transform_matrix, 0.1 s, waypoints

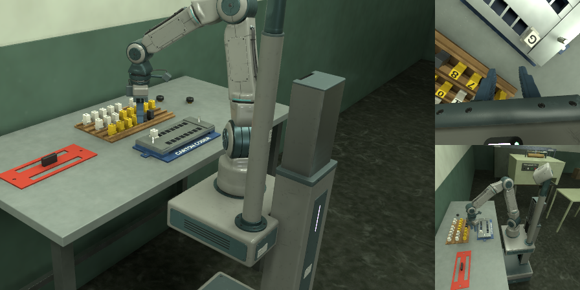R 448 43 88, 1 0 -100, -73 69 0, 36. Base. Camera -621 1141 723, 51 -75 -43, -81 -59 7
matrix: -0.685 -0.728 0.007 0.448 -0.728 0.685 0.004 0.043 -0.007 -0.002 -1.000 0.088; gripper: 0.036
base: 0.000 0.000 0.000

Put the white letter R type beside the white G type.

matrix: -0.998 -0.061 0.005 0.502 -0.061 0.998 0.000 0.048 -0.005 0.000 -1.000 0.087
base: 0.000 0.000 0.001
